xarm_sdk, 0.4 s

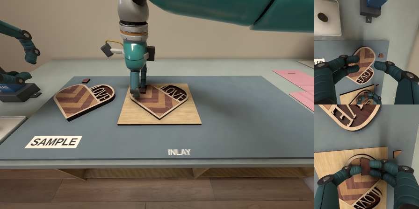R 464 60 30, 2 7 -100, 100 -3 2, 14, tips 0 -18 130, 12 13 131, -12 13 131. L 425 305 119, 34 6 -94, 94 -2 34, 29, tips 0 24 129, 12 -23 131, -12 -23 131. Base. Head 0 45. Camera 189 0 239, 71 0 -71, 0 -100 0
right.set_servo_cartesian([464.2, 59.5, 29.8, 178.9, -3.8, 88.5])
right.set_gripper_position(96)
right.move_thumb(0.0, -17.9, 129.6)
right.move_index(11.5, 13.4, 130.8)
right.move_middle(-11.5, 13.4, 131.1)
left.set_servo_cartesian([425.0, 305.4, 119.2, 160.3, -3.3, 90.2])
left.set_gripper_position(199)
left.move_thumb(0.0, 24.0, 129.2)
left.move_index(11.5, -22.5, 130.8)
left.move_middle(-11.5, -22.6, 130.7)
base.move(0.0, 0.0, 0.0)
head.move(0.0, 45.1)

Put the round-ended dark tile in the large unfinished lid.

right.set_servo_cartesian([461.7, 56.8, 28.8, 178.8, -0.9, 88.5])
right.set_gripper_position(0)
right.move_thumb(0.0, -14.7, 127.4)
right.move_index(11.5, 10.4, 129.6)
right.move_middle(-11.5, 10.3, 129.9)
left.set_servo_cartesian([424.8, 305.5, 119.0, 160.3, -3.3, 90.2])
left.set_gripper_position(201)
left.move_thumb(0.0, 23.9, 129.2)
left.move_index(11.5, -22.1, 130.5)
left.move_middle(-11.5, -22.3, 130.5)
head.move(0.1, 45.0)
